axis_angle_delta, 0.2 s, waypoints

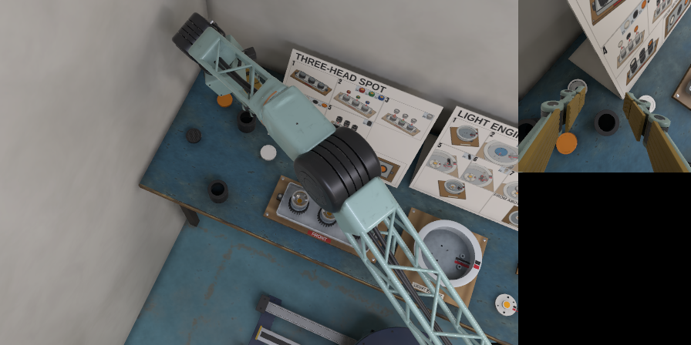R 830 -567 139, -37 -19 -91, -48 87 1, 70. Base. Camera 571 40 1412, 12 -30 -95, -92 -40 1

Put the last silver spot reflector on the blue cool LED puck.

position: 1.3 -4.0 -2.9; rotation: 0.19 -0.61 -0.77 7.1
base: 0.0 0.0 0.0
